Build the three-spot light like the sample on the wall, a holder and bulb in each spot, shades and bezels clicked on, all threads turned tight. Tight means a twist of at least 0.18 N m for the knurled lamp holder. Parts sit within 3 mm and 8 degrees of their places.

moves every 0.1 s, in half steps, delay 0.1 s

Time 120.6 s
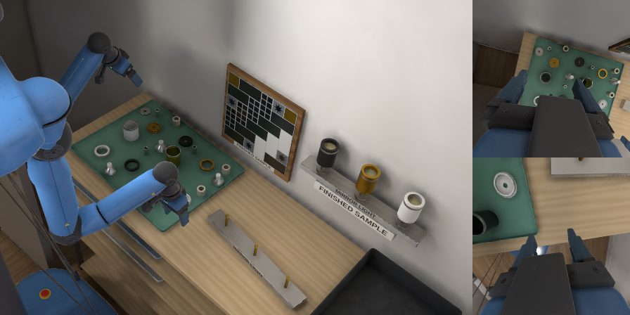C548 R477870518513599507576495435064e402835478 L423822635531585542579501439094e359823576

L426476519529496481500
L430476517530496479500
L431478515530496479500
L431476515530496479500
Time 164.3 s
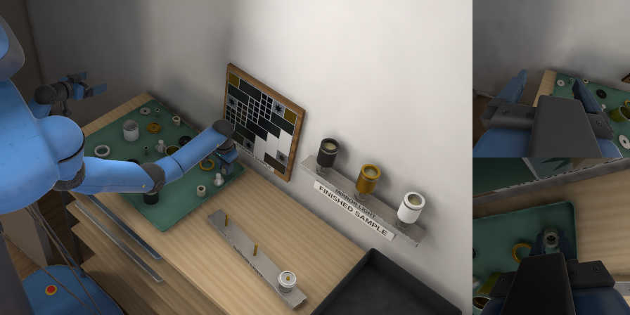C548 R517893594510599511573500432029e455837530 L391840647554532578582500443094e322867547

hold
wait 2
R500488500 L508504495496500502500
R503474495502502501500 L519510493494500506500
R509458479502506501500 L535520487489502510500
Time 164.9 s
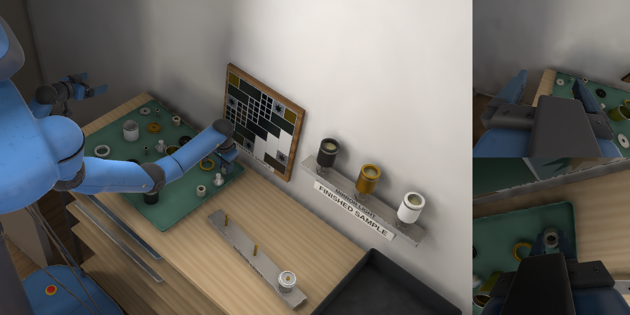C548 R517891594510599511573500432029e455837530 L393840647554534577582500443094e323867548

R516452460500510500500 L550530478482504513500
R527456436498514499500 L566540471478504516500
R535466416500516500500 L578546467474506522460
R542476406500518500500 L585550464470506524460
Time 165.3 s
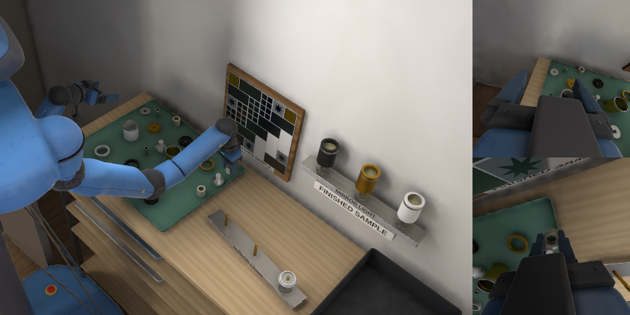C548 R521881583511599510567500426029e456839526 L405848642551550570581501441094e328867555

R541482403499518502500 L586550462470506524460
R541484403499518502500 L587550461470506524500
R541484403500518500500 L585550460469506523460
R541484403498516499500 L583550460469506523500
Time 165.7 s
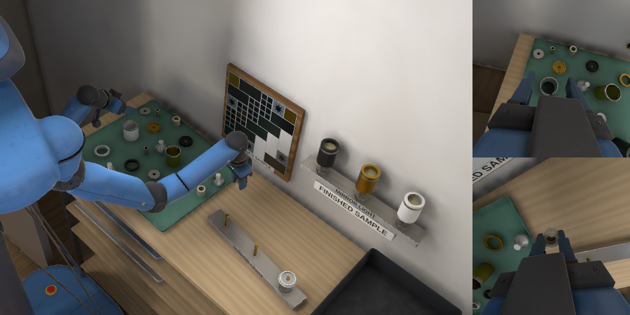C548 R530877562512599509556501417029e458843516 L424859633542572555578502437057e343865565

R541484403497516501500 L581548462470506524500
R541484403500518500500 L581548462472506522500
R541484403500518500500 L580546461473504520500
R541484403498518499500 L568538468475504517500
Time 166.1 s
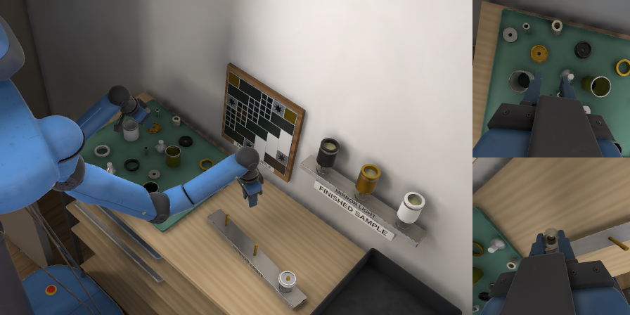C548 R539874540513599508545501411029e462844507 L442871625529589536575502434039e361859572

R541482403498518499500 L555528474479504515500
R539482402500516500500 L535520482486502510500
R539482402500516500500 L522512488492502505500
R541482403500518500500 L509504494496502502500
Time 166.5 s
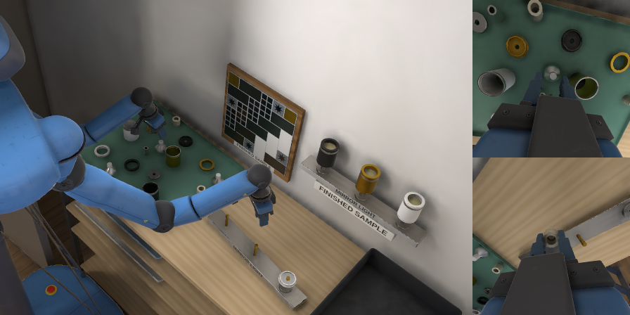C548 R548871518514599505533501406029e467843498 L453877619520595523574501433039e373852575

R541482403500518500500
R541482403498518499500
R541482403498518499500
R541482403500516500500
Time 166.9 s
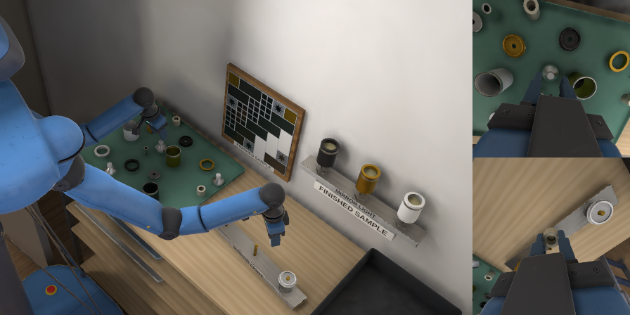C548 R557867497515599503520500402029e473838489 L454877619520596522573500432039e374851576

R538484403500516500500
R535490413498516499500
R530496427498514499500
R520504454500510500500
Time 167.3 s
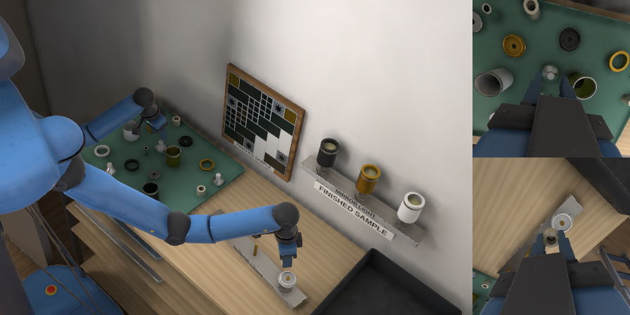C548 R565864477515599501508500400029e480831480 L454877619520596522573500432039e374851576

R511510476500506500500
R504510491
R499502497
hold
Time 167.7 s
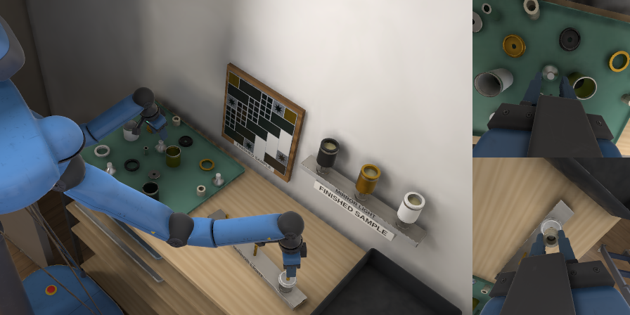C548 R567866471514599501504500400029e482828476 L454877619520596522573500432039e374851576

hold
R499510502
R497520501
R497524501
R498522499
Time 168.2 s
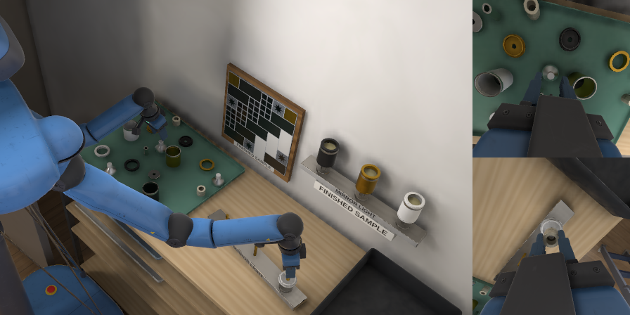C548 R567868471514599501504500400029e481829477 L453877619520596522573500432039e374851576

R500518500
R500514500
R499514502
R500512500
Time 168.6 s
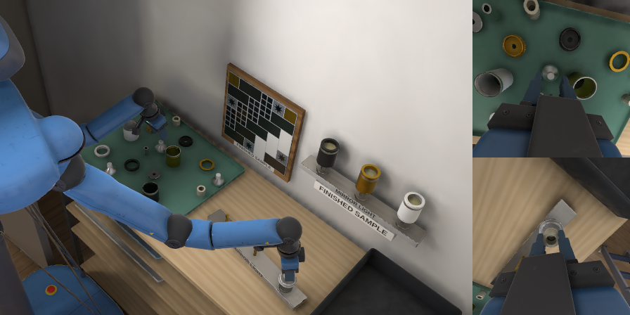C548 R567873471514599501504500400029e480830477 L454877619520596522573500432039e374851576

R500506500
hold
hold
R498502499
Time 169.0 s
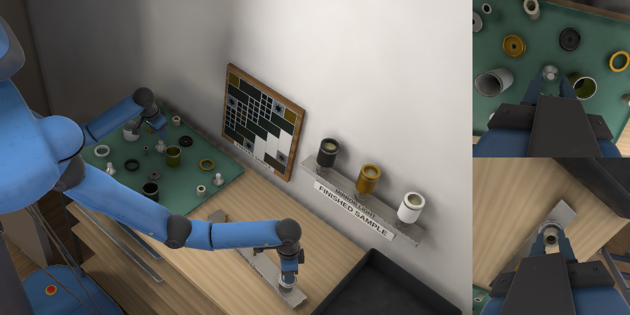C548 R567875472515599501504500400029e480831477 L454877619520596522573500432039e374851576

R500506500500500500517
hold
R500502500 L500500500
hold
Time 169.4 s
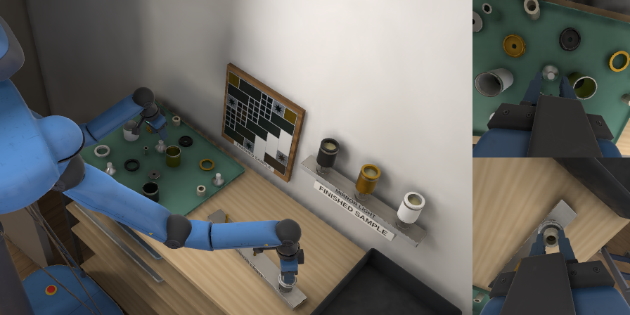C548 R567875471515599501504500400033e480831477 L453877619520596522573500432039e374851576

hold
hold
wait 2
R500498500501500503500
R500500500500500507500
